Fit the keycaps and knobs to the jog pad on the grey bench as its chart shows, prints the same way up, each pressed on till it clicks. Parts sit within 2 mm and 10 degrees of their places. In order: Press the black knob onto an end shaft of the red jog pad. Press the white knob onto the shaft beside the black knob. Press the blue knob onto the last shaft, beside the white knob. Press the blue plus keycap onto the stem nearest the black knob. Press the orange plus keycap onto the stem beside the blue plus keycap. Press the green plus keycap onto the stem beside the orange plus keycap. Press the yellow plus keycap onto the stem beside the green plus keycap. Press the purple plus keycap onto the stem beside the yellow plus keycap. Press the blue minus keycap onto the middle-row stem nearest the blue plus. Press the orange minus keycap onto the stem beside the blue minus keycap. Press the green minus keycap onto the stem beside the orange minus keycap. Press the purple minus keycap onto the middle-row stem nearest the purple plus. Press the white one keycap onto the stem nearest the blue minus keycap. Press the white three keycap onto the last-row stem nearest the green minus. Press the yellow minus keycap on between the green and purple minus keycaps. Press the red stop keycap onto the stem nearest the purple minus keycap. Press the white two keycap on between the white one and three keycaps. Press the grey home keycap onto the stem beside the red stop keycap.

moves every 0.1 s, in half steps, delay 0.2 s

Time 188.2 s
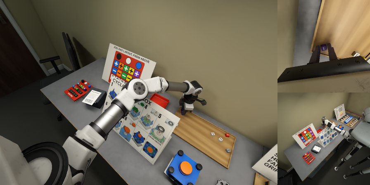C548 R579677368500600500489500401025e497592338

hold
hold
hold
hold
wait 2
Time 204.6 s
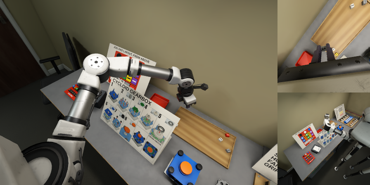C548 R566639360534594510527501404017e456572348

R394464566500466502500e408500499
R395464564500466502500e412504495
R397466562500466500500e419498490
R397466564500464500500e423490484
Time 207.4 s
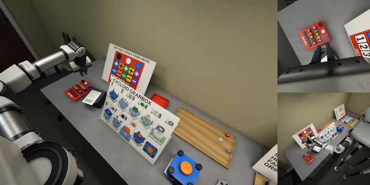C548 R405639416478594526575500566017e378583319

R394568500500482502500
R404568498500486502500
R420564498500492500500
R438558497
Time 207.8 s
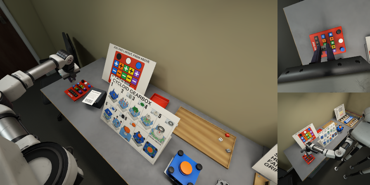C548 R383653415474594522566500575017e373590315

R462550499
R482540501
R494528500
R498518500
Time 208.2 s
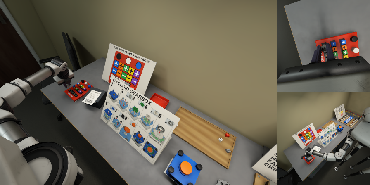C548 R374664415474594522565500576017e372597314

R500508500
hold
R502500500
hold
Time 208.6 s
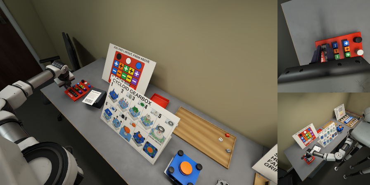C548 R373667415474594522565500576017e372598314

hold
R502510500
R502518500
R502518502
R500514502
R500512500
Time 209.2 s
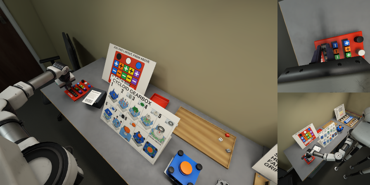C548 R374669415474594522565500576017e372599314

R500508498500498500510
R500504500500498500506
R500502500
hold
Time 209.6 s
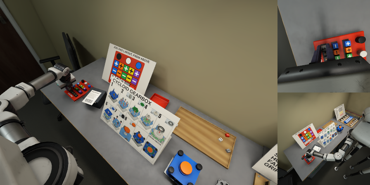C548 R374671415474594522564500577017e372600314

hold
hold
R500500500498500500500
R500502498493502491500
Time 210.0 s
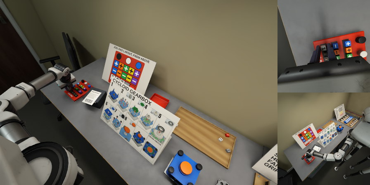C548 R374671415474594522564500577023e372600314

R502504498485500483500
R502504498478500472500
R504502498472500468500
R502502496476500472500
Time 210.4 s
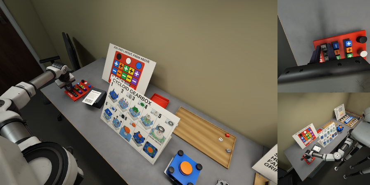C548 R374672415485598513564500577023e375602318

R504502496485500481487
R502500498493500491500
hold
R500500500500500500500
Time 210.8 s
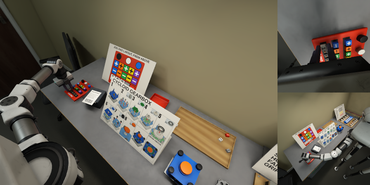C548 R375672415500600500564500577023e380605324

hold
hold
hold
R500500500500500500492
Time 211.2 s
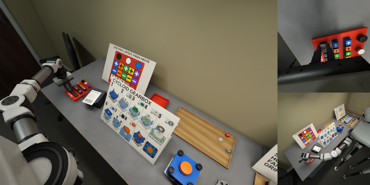C548 R375672415500600500564500577017e380605324

hold
hold
R500504500
R500508500
R500516500
R500524500
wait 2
R502510500
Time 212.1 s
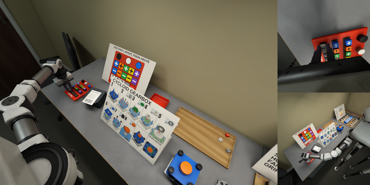C548 R375672415500600501564500577017e380605324

R502498500
R500494500
hold
hold
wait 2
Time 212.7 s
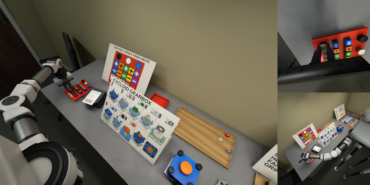C548 R375672415500600500564500577017e380605324

R500496500
R500498500500500500510
R500500500500500500508
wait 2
R502496500
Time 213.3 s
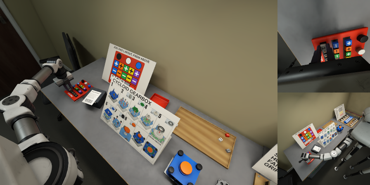C548 R375672415500600500564500577025e380605324

R502474498
R508446499
R532426499500504500500
R566418501500508500500
